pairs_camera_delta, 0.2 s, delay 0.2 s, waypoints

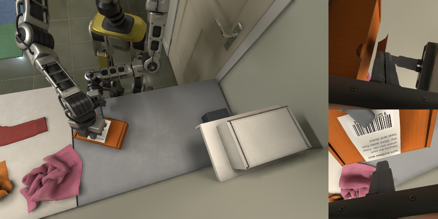R -293 110 607, -17 60 78, 97 25 3, 0. L -284 44 660, 28 93 -21, 13 -26 -96, 0. Base. Camera 757, 11 -34 -93

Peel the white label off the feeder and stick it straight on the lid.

R: position x=-5 y=+15 z=+38 rotation rx=+0.0 ry=-0.1 rz=+0.0 grip=+1 | L: position x=-1 y=+3 z=+7 rotation rx=+0.0 ry=+0.0 rz=+0.0 grip=-1
